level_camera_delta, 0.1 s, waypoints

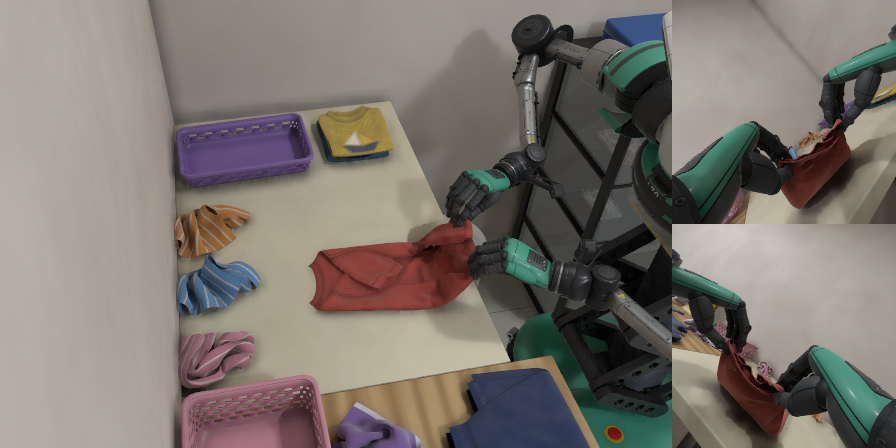R 255 913 955, -61 63 -48, -50 -78 -39, 1, tips 15 36 125, 20 53 126, 4 52 126, -13 47 122, -28 49 109. L 271 913 834, -72 63 28, 59 77 -23, 0, tips 16 -40 123, 21 -56 125, 4 -55 125, -13 -51 121, -27 -53 109. Base. Camera 1772, 0 69 72, 100 0 0

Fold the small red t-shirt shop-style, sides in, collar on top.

R483483499501498499499t502522491i500488495m501493496r500500500l500500500 L484483500500497499499t501487495i499508497m500504499r500498500l500500500 B500500500
